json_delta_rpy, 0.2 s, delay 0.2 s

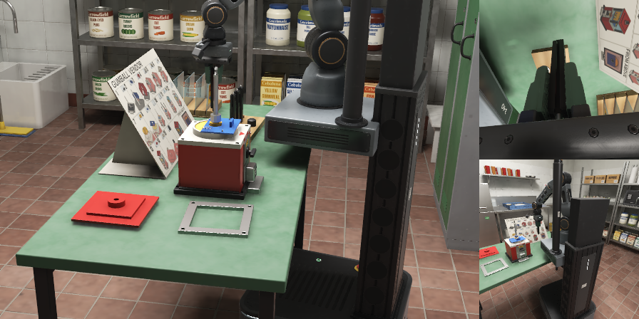R 351 154 226, 0 -1 -100, 99 12 0, 16. Base. Camera -375 1891 718, 32 -87 -37, -94 -35 2

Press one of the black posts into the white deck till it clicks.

{"arm": {"position": {"x": -2.1, "y": 54.7, "z": 12.5}, "rotation": {"roll": 0.2, "pitch": -0.3, "yaw": 1.0}, "grip": 0.00}}
